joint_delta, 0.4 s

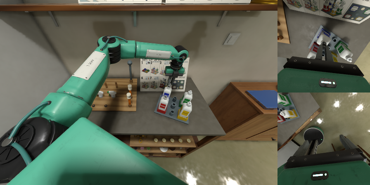R joints -9 129 25 112 131 -87 33, 452 -367 1293, 0 0 -100, 0 -100 0, 110. L joints 100 21 -103 76 -79 83 -98, 683 90 1059, -1 1 -100, 48 -88 -1, 9. Torso joints 696. Base. Head 29 46. Camera 126 38 1488, 61 34 -72, 49 -87 0

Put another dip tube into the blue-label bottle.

L485501495502488485503491 B500500500
